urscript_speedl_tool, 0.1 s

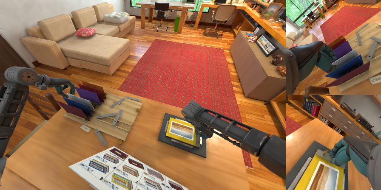R 329 620 247, 0 100 0, 91 0 -41, 7, tips 15 36 124, 24 56 124, 7 60 125, -10 43 56. L -437 475 427, -1 100 -5, -37 -5 -93, 20, tips 15 -29 124, 24 -65 126, 6 -64 125, -10 -40 66. Base. Camera 667, 0 75 66, 100 0 0

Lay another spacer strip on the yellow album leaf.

speedl(in_tool([-0.001, -0.001, 0.005, 0.00, 0.00, 0.00]), a=5) # right
rq_move(255) # right
set_thumb([-0.002, -0.019, 0.005]) # right
set_index([-0.003, 0.012, 0.004]) # right
set_middle([-0.003, 0.011, 0.003]) # right
set_ring([0.000, 0.000, 0.000]) # right
speedl(in_tool([0.000, 0.000, 0.000, 0.00, 0.00, 0.00]), a=5) # left
rq_move(202) # left
set_thumb([0.000, 0.000, 0.000]) # left
set_index([0.000, 0.000, 0.000]) # left
set_middle([0.000, 0.000, 0.000]) # left
set_ring([0.000, 0.000, 0.000]) # left
set_base([0.000, 0.000, 0.00])
